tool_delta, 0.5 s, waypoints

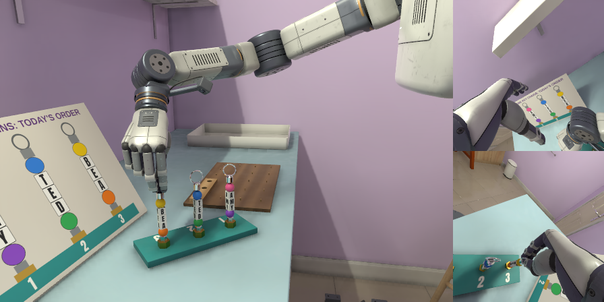R -127 223 603, 0 100 1, 3 1 -100, 0, tips 14 43 123, 22 50 125, 6 51 124, -10 40 62, -21 40 56. L -215 -132 642, 0 100 0, 98 0 -21, 96, tips 15 12 123, 21 -106 124, 4 -106 125, -13 -107 122, -28 -104 102. Camera 364, 0 26 97, 100 2 0

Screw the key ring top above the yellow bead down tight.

R501501499498500603500t503516493i498491496m499492496r500500496l500501496 L500500500500500500500
